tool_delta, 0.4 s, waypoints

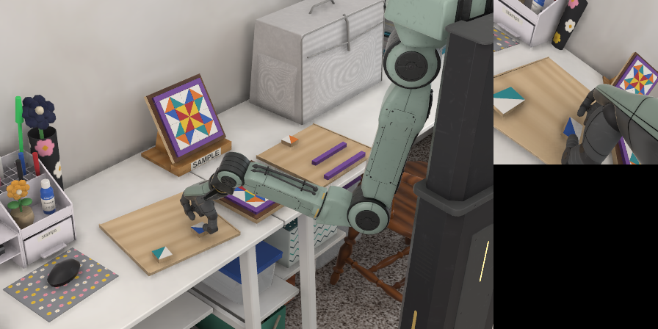R -114 1251 1715, 0 100 0, -63 0 78, 26, tips 22 25 129, 22 88 130, 8 52 89, -13 48 80. Base. Camera 1283, 0 53 85, 100 -1 0

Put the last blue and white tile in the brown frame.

R501500517500500500501t500499500i500500500m500500500r500501499 B500500500
